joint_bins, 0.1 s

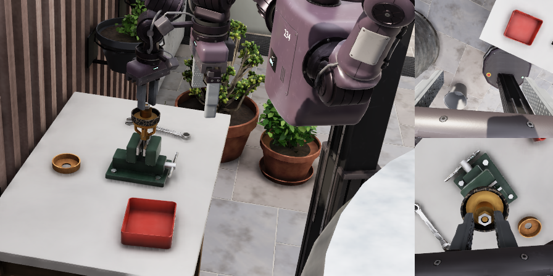R joints 129 32 -129 118 -61 21 -136, 423 -142 1017, 0 0 -100, 81 59 0, 27. L joints -3 144 30 111 -84 58 132, 383 280 1258, 0 0 -100, 0 -100 0, 110. Torso joints 759. Base. Camera 662 1371 1839, -22 -83 -51, -97 21 9

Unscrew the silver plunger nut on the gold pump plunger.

123 130 134 127 122 126 168 63 128 128 128 128 128 128 128 255 128 128 128 128
